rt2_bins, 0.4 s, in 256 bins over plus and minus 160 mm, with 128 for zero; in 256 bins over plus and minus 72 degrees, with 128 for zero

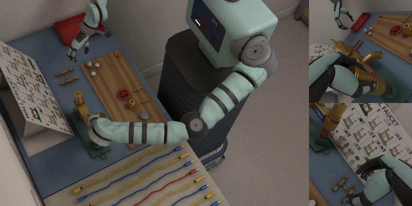R 475 -252 145, 1 1 -100, 98 19 1, 45, tips 12 10 104, 21 68 105, 5 68 105. L 563 83 146, 0 0 -100, 5 100 0, 23, tips 23 -23 104, 21 -58 105, 4 -57 105. Base. Camera 813 694 1458, -32 -40 -86, -86 50 9

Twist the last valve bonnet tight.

0 128 128 128 128 128 128 113 128 128 128 128 128 128 128 128 128 128 128 128 128 128 128 182 137 156 141 132 112 134 127 114 134 128 128 128
